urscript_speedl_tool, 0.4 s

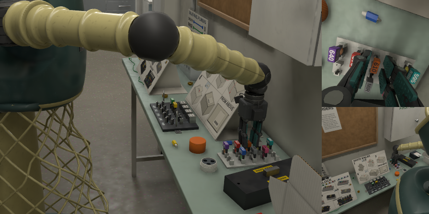R 312 621 1221, -1 100 0, 98 1 21, 27. Camera 1532, 1 38 92, 100 -2 0

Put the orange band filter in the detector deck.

speedl(in_tool([0.001, 0.001, 0.003, 0.00, 0.00, 0.00]), a=5)
rq_move(254)
